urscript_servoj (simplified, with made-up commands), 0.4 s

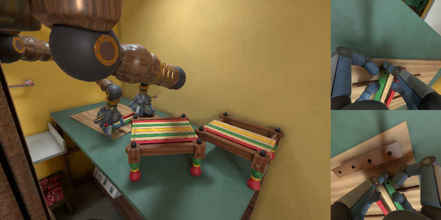R joints 1 75 -93 63 81 -73 -136, 740 174 29, 1 14 -99, -95 -31 -6, 17, tips 0 -3 180, 34 0 132, 0 34 132, -34 0 132. L joints 36 85 -121 131 66 -93 65, 438 195 28, 3 37 -93, -82 54 19, 19, tips 0 4 181, 34 0 132, 0 -34 132, -34 0 132. Torso joints 310. Base. Camera -127 -552 517, 80 47 -37, 52 -85 3
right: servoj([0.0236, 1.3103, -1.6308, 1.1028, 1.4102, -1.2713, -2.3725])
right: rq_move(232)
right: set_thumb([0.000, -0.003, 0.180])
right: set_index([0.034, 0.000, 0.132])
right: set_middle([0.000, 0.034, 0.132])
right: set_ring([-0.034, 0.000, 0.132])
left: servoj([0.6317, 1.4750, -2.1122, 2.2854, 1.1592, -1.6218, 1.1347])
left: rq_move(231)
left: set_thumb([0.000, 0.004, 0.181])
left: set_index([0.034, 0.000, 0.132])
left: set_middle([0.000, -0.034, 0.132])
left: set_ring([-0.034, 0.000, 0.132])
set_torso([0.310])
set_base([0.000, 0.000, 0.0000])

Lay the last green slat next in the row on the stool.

right: servoj([0.0886, 1.3572, -1.6270, 1.1973, 1.4375, -1.3080, -2.3103])
right: rq_move(252)
right: set_thumb([0.000, 0.004, 0.177])
right: set_ring([-0.035, 0.000, 0.132])
left: servoj([0.6201, 1.5199, -2.0371, 2.3222, 1.2313, -1.6546, 1.1120])
left: rq_move(251)
left: set_thumb([0.000, -0.003, 0.177])
left: set_index([0.034, 0.000, 0.133])
left: set_middle([0.000, -0.035, 0.132])
set_torso([0.309])
